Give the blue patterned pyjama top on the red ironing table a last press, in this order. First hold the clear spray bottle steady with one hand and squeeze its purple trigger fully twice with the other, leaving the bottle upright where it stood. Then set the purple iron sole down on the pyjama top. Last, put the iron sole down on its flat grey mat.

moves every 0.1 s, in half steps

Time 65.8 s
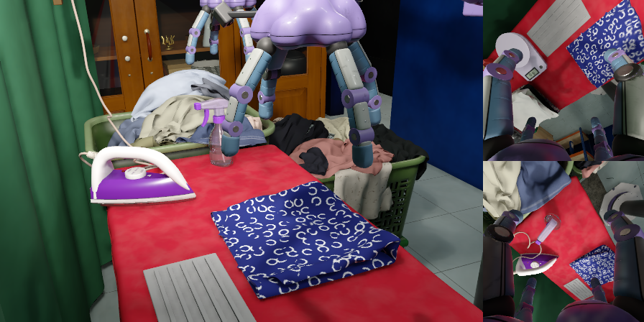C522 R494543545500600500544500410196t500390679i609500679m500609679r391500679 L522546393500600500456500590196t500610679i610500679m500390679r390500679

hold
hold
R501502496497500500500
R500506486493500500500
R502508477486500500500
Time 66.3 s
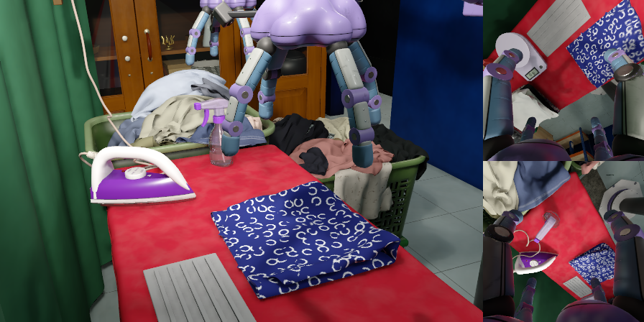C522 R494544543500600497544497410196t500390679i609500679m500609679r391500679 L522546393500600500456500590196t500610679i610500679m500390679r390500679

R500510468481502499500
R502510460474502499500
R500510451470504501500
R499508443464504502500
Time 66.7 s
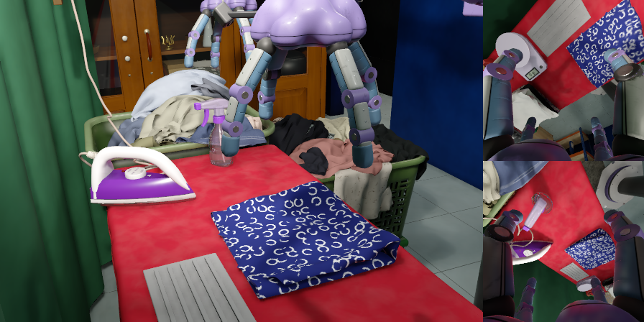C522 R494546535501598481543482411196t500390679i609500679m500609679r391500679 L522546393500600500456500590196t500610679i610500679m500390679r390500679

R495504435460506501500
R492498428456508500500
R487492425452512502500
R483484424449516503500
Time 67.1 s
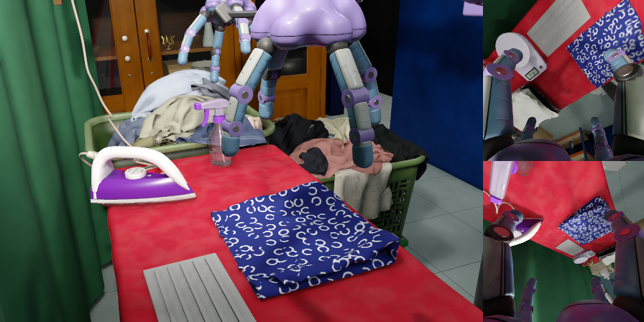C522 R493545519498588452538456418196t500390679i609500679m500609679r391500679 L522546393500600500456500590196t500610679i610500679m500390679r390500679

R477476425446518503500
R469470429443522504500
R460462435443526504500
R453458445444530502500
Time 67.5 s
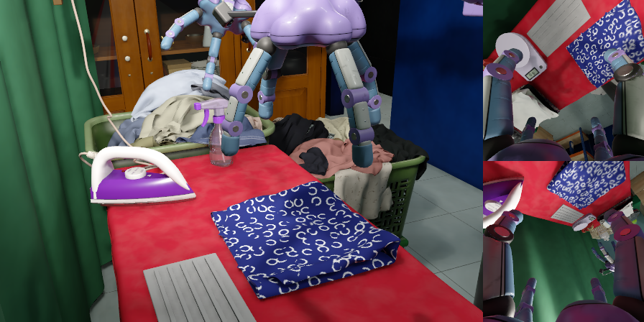C522 R486537502485560421526425438196t500390679i609500679m500609679r391500679 L522546393500600500456500590196t500610679i610500679m500390679r390500679

R448456456446534501500
R443458469447538499500
R440462484448540497500
R438470497450542494500
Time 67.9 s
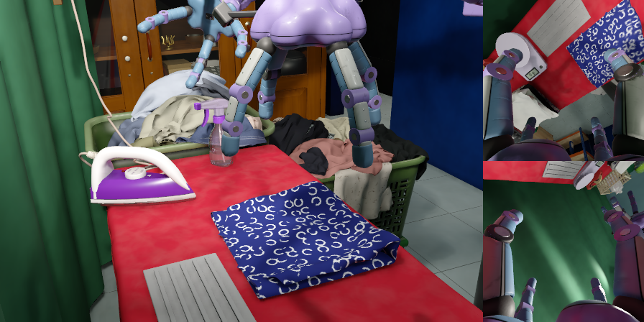C522 R474527496464529412510407465196t500390679i610500679m500609679r391500679 L522546393500600500456500590196t500610679i610500679m500390679r390500679

R437480509454544492500
R440490516458544490500
R442502523463542486500
R449512527466540483500
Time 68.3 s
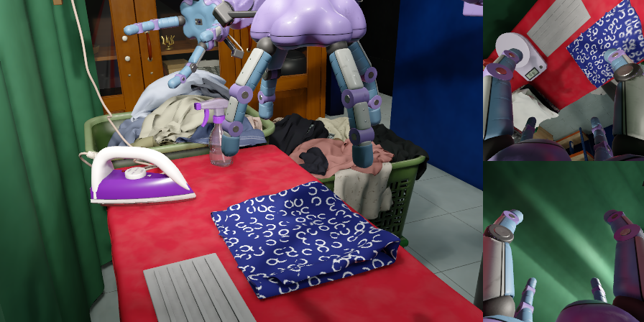C522 R460525501440510421494401492196t500390679i610500679m500609679r391500679 L522546393500600500456500590196t500610679i610500679m500390679r390500679

R456522530470540481500
R465532529473538479500
R471540526476534478500
R477544523479528478500
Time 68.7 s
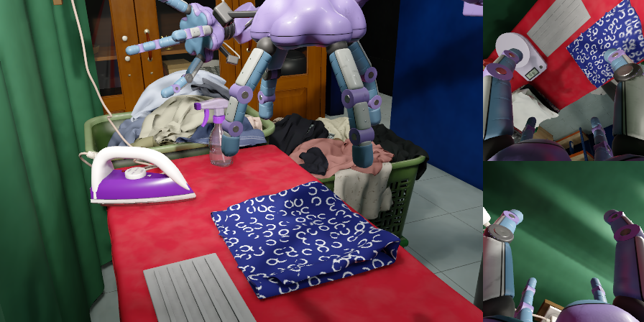C522 R453532507423508437479403514196t500390679i610500679m500609679r391500679 L522546393500600500456500590196t500610679i610500679m500390679r390500679

R484546518483524478500
R490544515487522481500
R495540511488518482500
R497536508490514483500
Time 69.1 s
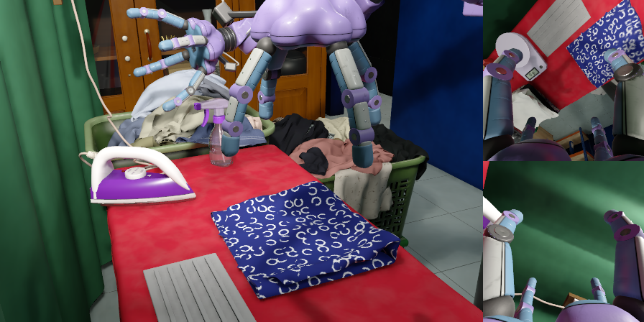C522 R450541511416513447468409527196t500390679i610500679m500609679r391500679 L522546393500600500456500590196t500610679i610500679m500390679r390500679

R499530504493512485500
R500524503495508489500
R500514503497506493500
hold
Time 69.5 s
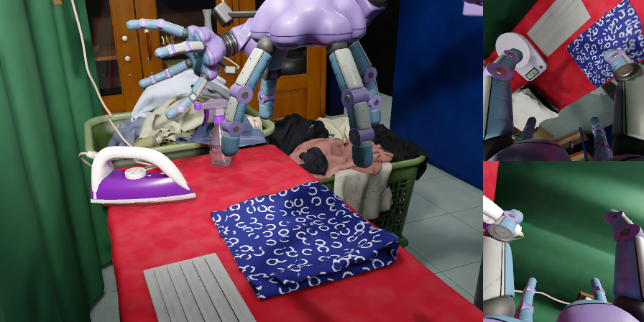C522 R450546511414518451464412532196t500390679i610500679m500609679r391500679 L522546393500600500456500590196t500610679i610500679m500390679r390500679

R500500500
hold
hold
R501502506501502496500t500512500i488500500m500488500r512500500 L497506483493498500500
R502502511503504492500 L496514465484494501500
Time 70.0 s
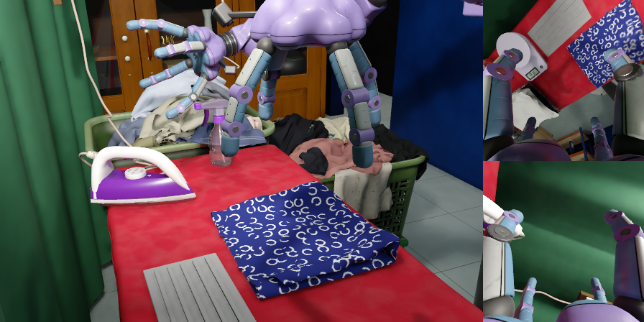C522 R450546512414519452463413532194t500393679i607500679m500607679r393500679 L522546392500600498455502589196t500610679i610500679m500390679r390500679

R506504516505506486500t500510500i489500500m500489500r511500500 L493520444478492504500
R509506521507510483500t500506499i490500499m500490499r510500499 L491524430472490505500
R514508522510512480500t500505500i489500500m500489500r511500500 L487526412463486508500
R515510523512512477500t500505500i489500500m500489500r511500500 L483524397455482512500
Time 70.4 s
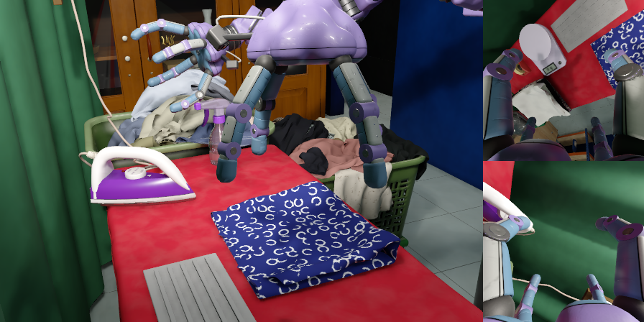C522 R452547516414531459455416530165t500406679i591500679m500591679r409500679 L520551376498598478448518584196t500610679i610500679m500390679r390500679

R521510522515510476500t500507500i488500500m500488500r512500500 L479520389450480518500
R524512522516510474500t500508500i489500500m500489500r511500500 L474514388449482523500
R525514523516510474500t500509500i489500500m500489500r511500500 L471508393447482529500
R525516523517508473500t500509500i488500500m500488500r512500500 L470504397448484534500
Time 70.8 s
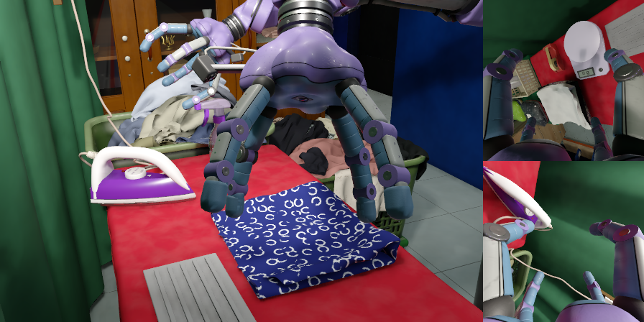C522 R457551521418549469443422526143t500415679i577500679m500577679r423500679 L515554352491583445433536565196t500610679i610500679m500390679r390500679

R525518527517508473500t500509500i488500500m500488500r512500500 L469500406451486538500
R524516529517508473500t500509500i488500500m500488500r512500500 L468494414453490542500
R523518533515510472500t500509500i490500500m500490500r510500500 L468494431459494544500
R522518535515510472500t500509500i495500500m500495500r505500500 L471494445463498545500
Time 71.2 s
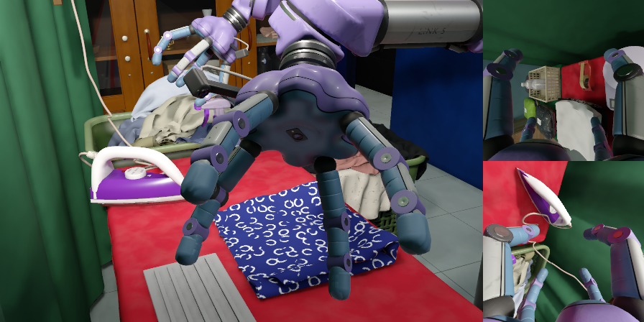C522 R462555528428567481430431521118t500426679i564500679m500564679r436500679 L509552333478557421418532547196t500610679i610500679m500390679r390500679

R520518537514508470500t500511500i496500500m500496500r504500500 L473496459469502544500
R520516537512508469500t500502500i498500500m500498500r502500500 L476500468471504543500
R522516538510510468500t500507499i486500498m500486498r514500498 L480502476475508541500
R522516538509510467500t500505500i499500500m500499500r501500500 L483508486481510540500
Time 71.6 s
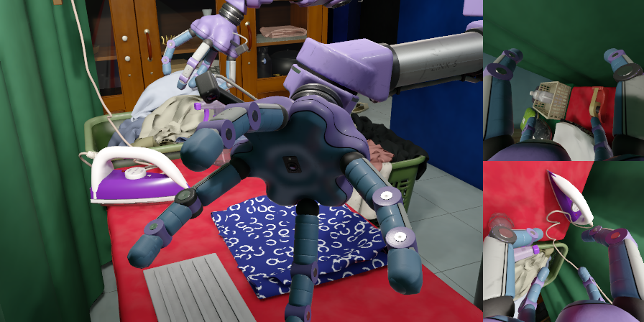C522 R467559536443582491418446520104t500434679i558500679m500558679r442500679 L503550325463531412411515543196t500610679i610500679m500390679r390500679

R523514536509508467500t500505500 L489510492485512538500
R523512536507508466500t500503501 L491512499487512535500
R523510533506506467500t500501500 L494516501488514533500
R524510532503506468500 L498516503490514532500
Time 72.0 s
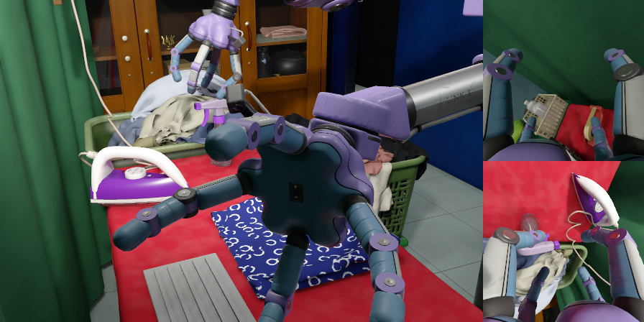C522 R473562544464593498409465522099t500440679i559500679m500559679r441500679 L500552324450511414413496549196t500610679i610500679m500390679r390500679

R525508530503506468500 L504520505492516531500
R524506529503504468500 L506516509494516530500
R521506525501502471500 L510514510493516527500
R520506524500502473500 L510508510493514524500
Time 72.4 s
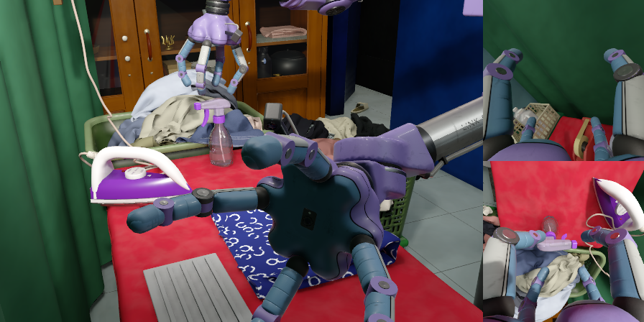C522 R479564550485599500404485523100t500440679i559500679m500559679r441500679 L501555326441496420422480559196t500610679i610500679m500390679r390500679

R517506522500502476500 L510504510493512520500
R511508515501502481500 L507500510494510515500
R507510510501502488500 L506500509495508511500
R505510506500500493500 L504498505496506509500
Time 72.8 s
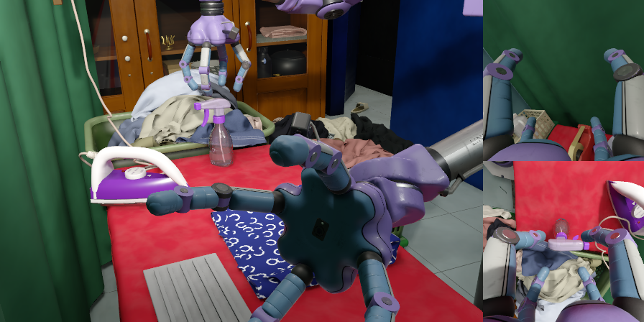C522 R482565553498600500403498524100t500440679i559500679m500559679r441500679 L502555328436485425429474565196t500610679i610500679m500390679r390500679

R502506504
L502500501499502502500
hold
hold
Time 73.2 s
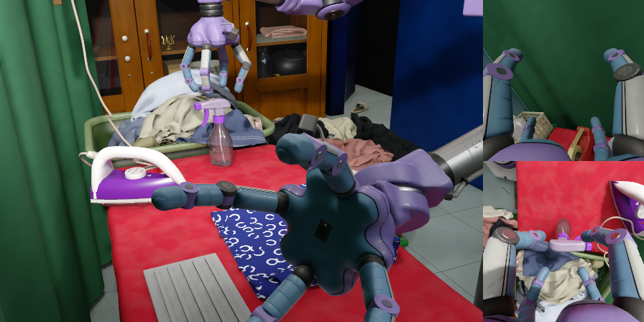C522 R483566554500600500403500524100t500440679i559500679m500559679r441500679 L503555329435483426431473567196t500610679i610500679m500390679r390500679

R500516500t500505500i496500500m500496500r505500500
R500534500t500511500i490500500m500490500r510500500
R502552501t500512500i488500500m500488500r512500500
R502562501t500511500i488500500m500488500r512500500
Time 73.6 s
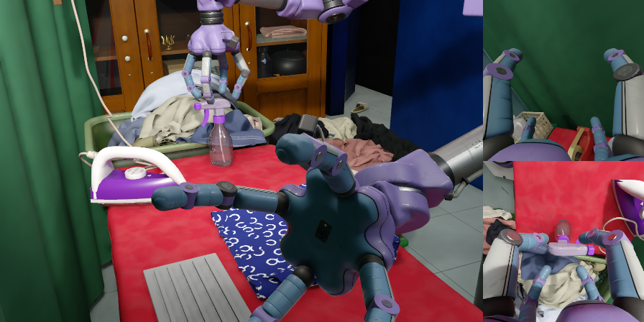C522 R483572554500600500403500524082t500450679i551500679m500551679r449500679 L503555329435483426431473567196t500610679i610500679m500390679r390500679

R502570501t500507498i489500497m500489497r512500497
R500570500t500504500i496500500m500496500r504500500
R500564500t500504500i496500500m500496500r504500500
R500556500r502500501
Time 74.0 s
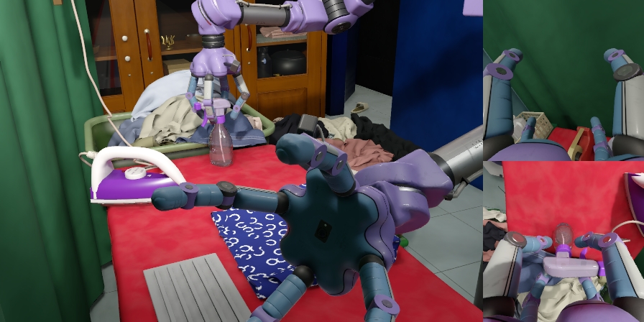C522 R483587554500600500403500524067t500457678i543500678m500543678r457500678 L503555329435483426431473567196t500610679i610500679m500390679r390500679

R500540500t500504500i496500500m500496500r504500500
R502524501t500505499i492500498m500492498r508500498
R502512501t500515494i478500491m500478491r521500491
R500504500t500503499i495500498m500494498r506500498
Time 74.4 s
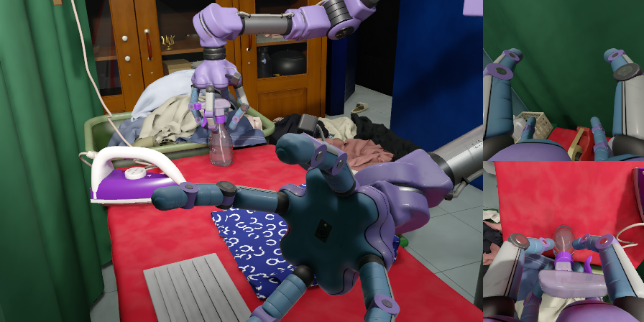C522 R483593554500600500403500524056t500462678i537500678m500537678r464500678 L503555329435483426431473567196t500610679i610500679m500390679r390500679

Rt500509497i488500495m500488495r512500495
Rt500492504i512500506m500512506r488500506
Rt500498503i505500505m500505505r495500505
Rt500498503i505500505m500505505r496500505 L502498504498504503500
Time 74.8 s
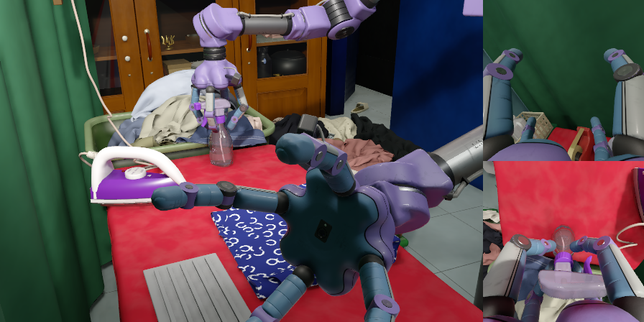C522 R483593554500600500403500524049t500465678i533500678m500533678r467500678 L503555329435483426431473567196t500610679i610500679m500390679r390500679

R500500500500498500500t500503501i498500501m500498501 L503494510496508509500
Rt500505500i495500500m500495500r505500500 L506492516494512515500
Rt500505500i495500500m500495500r506500500 L505488523490516517500
Rt500505500i495500500m500495500r506500500 L507484532488522521500
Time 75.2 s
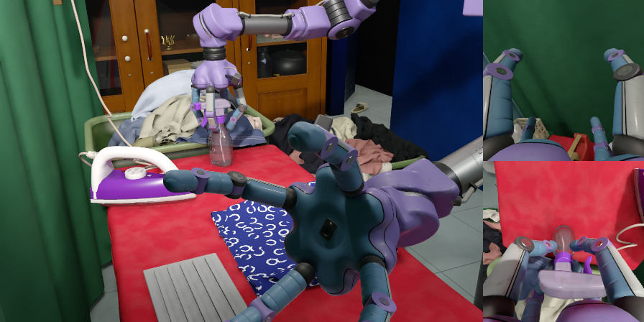C522 R483593554500600500403500523040t500470679i530500679m500530679r471500679 L503552332431474432439470574196t500610679i610500679m500390679r390500679

Rt500505500i495500500m500495500r506500500 L505480541487526522500
Rt500505500i495500500m500494500r506500500 L505480548486530520500
Rt500505500i495500500m500495500r506500500 L504480552484532518500
Rt500500499i499500500m500494500r506500500 L504480557484532516500
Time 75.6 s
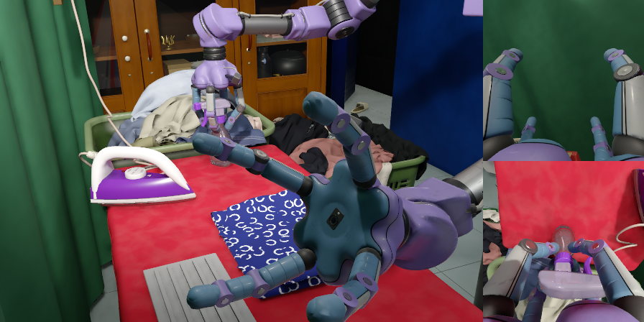C522 R483593554500600500403500523029t500475679i526500680m500524679r477500680 L504548343424458450460470587196t500610679i610500679m500390679r390500679

Rt500499500i500500499m500494500r501500499 L501480560485532514500
Rt500507497i490500495m500492496r510500495 L504484564486534512500
Rm500492495 L502486566486536512500
L504490567486536510500
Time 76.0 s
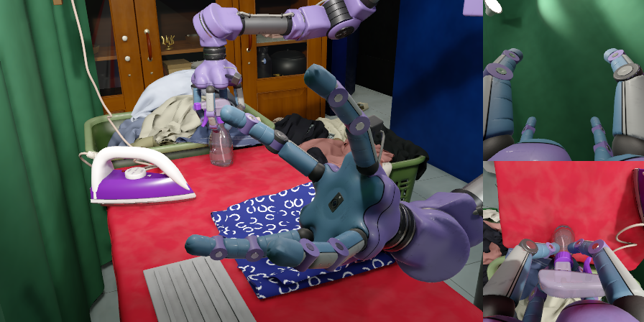C522 R483593554500600500403500523026t500476679i524500679m500521679r479500679 L504544357419447473484476596196t500610679i610500679m500390679r390500679

R500498500 L506490568487536505500
R500490497 L507496569486536502500
R500480493500498500500i492499497 L509500570486536502500
R502468480500492500500i492499497 L510502569486538502500
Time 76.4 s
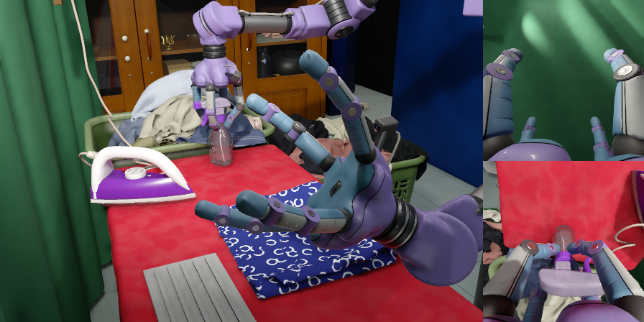C522 R483591553500600500403500523024t500477679i523501679m500520678r480500679 L505543372417444499509485598196t500610679i610500679m500390679r390500679

R508460464500486500500t500506497i491499496m500493496r509500495 L513504568487538501500
R513458440500480500500i490499495m500492496r510500495 L514508566488536499500
R517462421500474500500t500507496i489499494m500491495r511500494 L516512568488536496500
R519470408500468500500t500508496i487500494m499490495r512500494 L520514566487538493500
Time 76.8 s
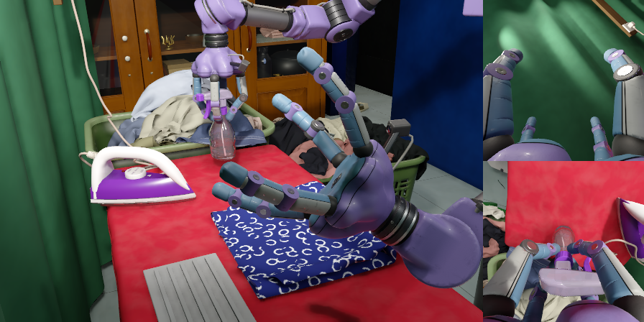C522 R486583542499600500400499509023t500477678i523500679m500520678r481500679 L508545388419446524534492594196t500610679i610500679m500390679r390500679

R520478403500466500500t500509495i486500493m499489494r513500493 L522516562489538492500
R521486402500466500500t500510495i485499493m500488494r514500492 L523518561489536492500
R522490400500468500500i484499492m500487493r515500492 L524520559487536491500
R522494400500468500500t500511494i483499491m500486492r516500491 L527522556488536489500
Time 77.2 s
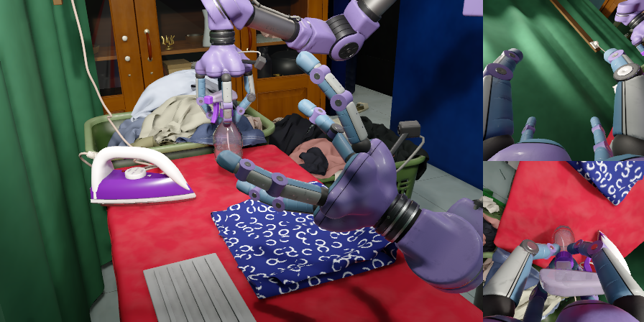C522 R490579521499600499401499484022t500478678i523501679m500520678r481500678 L513550402425454548556496583196t500610679i610500679m500390679r390500679

R522496400500466500500t500512494i482499490m500485492r517499490 L529524553488534489500
R522498400500466500500t500512493i480499489m500484491r519499489 L531524549488534486500
R522498400502466501500 L534524546488534486500
R525500400500466500500t500514492i478499487m500482490r521499488 L536526543489534485500
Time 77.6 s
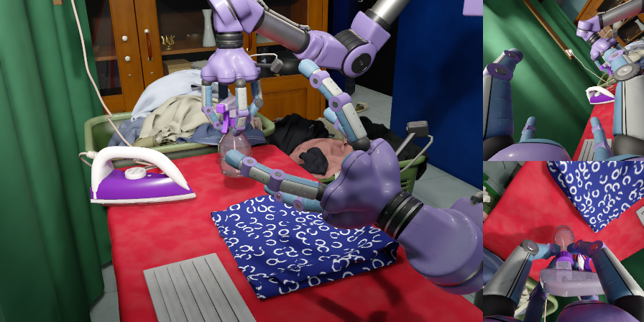C522 R495579500499600500408499460022t500478678i523501679m500520678r481500678 L519556413435465568573495568196t500610679i610500679m500390679r390500679

R525500400500466500500 L535526540487534484500
R524500401500466500500t500515492i476499486m500480489r523499487 L536524536487534484500
R524500401500466500500t500516491i475499485m500479488r524499485 L537522531488532482500
R525498400500466500500t500517490i474500484m500478487r525500484 L539522528488532482500
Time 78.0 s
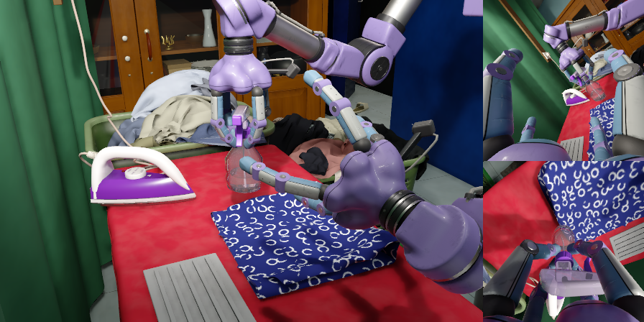C522 R500579479499600499421499438021t500479678i523501679m500519678r481500678 L527562421449479583586489550196t500610679i610500679m500390679r390500679

R525496400500466500500i473500484r526500484 L540520526487530481500
R524494401500468500500t500518490i471500483m499476486r527499483 L538516522487530481500
R522494410500470500500t500519489i470500481m499475485r528499482 L537514521487528481500
R520496421500474500500t500519488i469500480m499474484r529499481 L529508518489524485500
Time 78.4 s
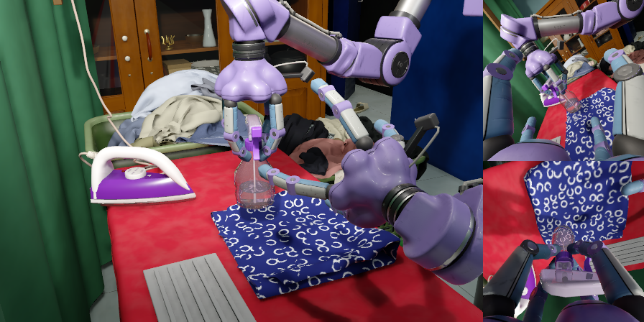C522 R505578459500600500438500421021t500479678i523501679m500520678r481501678 L536567427465493593592479533196t500610679i610500679m500390679r390500679

R515496437500478500500t500520488i468500479m500473483r530499480 L521504515492520487500
R511494454499484502500t500521487m500472482r531499479 L513500516494514491500
R508496471499490502500i466500477r532499478 L507498517495508497500
R505498486t500522486i465500476m500471480r533500477 L503498512497504498500
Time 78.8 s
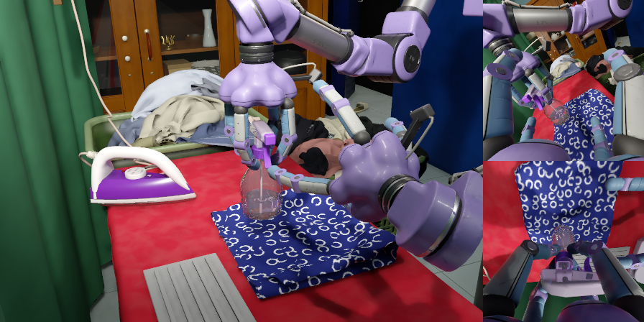C522 R508578448500600500449500414021t500479678i523501679m500519678r481501678 L540568430474500597593474525196t500610679i610500679m500390679r390500679

R501500496500498500500i464500475m500470479r534500476
Rt500523485i463500474m500469479r535499475 L498498499500502500500
Rt500524484i462500473m499468478
R500498500i461500472m499467477r536499473 L500500500
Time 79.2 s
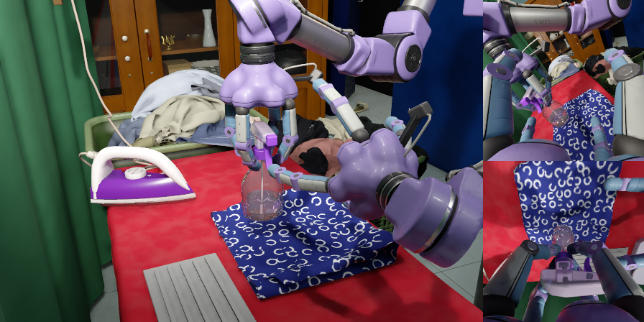C522 R508578448500600500450500414021t500479677i523501679m500519678r481501678 L540567431475500597593474524196t500610679i610500679m500390679r390500679

Rt500525483i461500471m499466476r537499472
Rt500526483i460500470m500465475r538499471
Ri459500469r539499470 L499500509
L497500525
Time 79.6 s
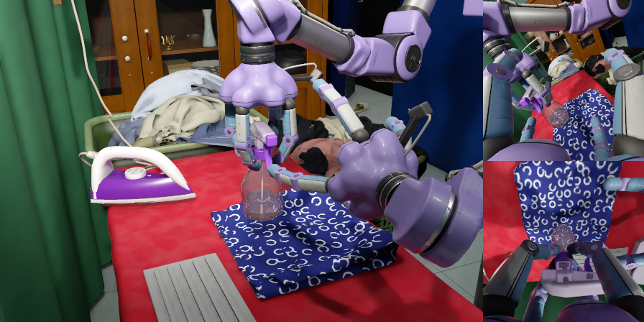C522 R508578448500600500450500414020t500480677i523501679m500520678r481501678 L540567431475500597593474524196t500610679i610500679m500390679r390500679

L496500537
L495498538
L492500536
L490500537
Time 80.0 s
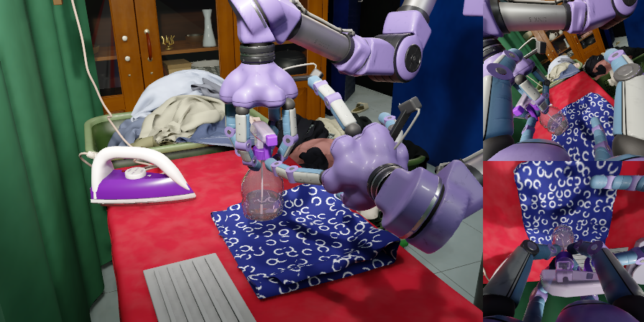C522 R508578448500600500449500414020t500479677i522501678m500519678r481501678 L538568439475500597593474524196t500610679i610500679m500390679r390500679

L489500539
L490500542
L492498536502502501500
Lm500503502
